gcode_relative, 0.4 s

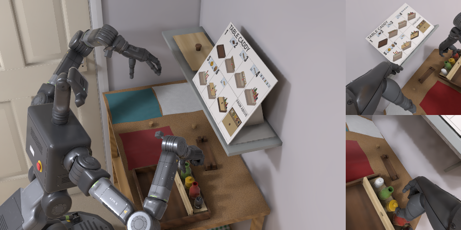R 463 -352 146, 1 -1 -100, 98 21 1, 29, tips 15 16 124, 15 78 126, 6 43 74, -10 41 66, -21 39 60. L 450 -10 393, 21 -16 -97, -77 58 -26, 96, tips 15 12 123, 21 -106 124, 4 -106 125, -13 -107 122, -28 -104 102. Base. Camera -270 -1378 1468, 41 65 -64, 86 -52 2

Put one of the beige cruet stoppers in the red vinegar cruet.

T1 G91 G1 X17.0 Y32.5 Z6.0 A-5.8 B-1.2 C12.4 S29.7
